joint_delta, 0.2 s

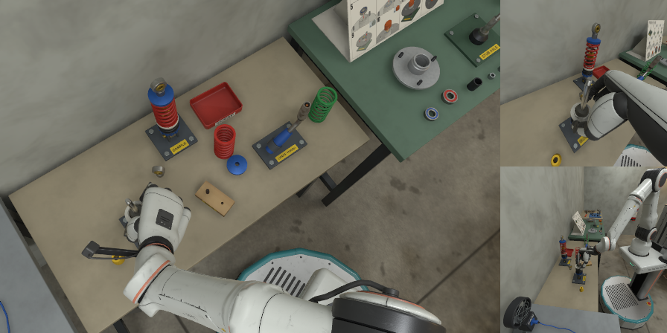R joints -18 16 130 115 -45 -1, 601 31 158, 42 12 -90, 25 -97 -1, 33, tips 23 29 177, 22 103 178, 9 64 89, -14 61 79, -31 59 73. Torso joints 531. Camera 343 91 1092, 11 -31 -94, -82 -56 9

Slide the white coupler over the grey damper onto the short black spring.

R499524501467506539485t501519497i502483497m500500500r500500499l501500501
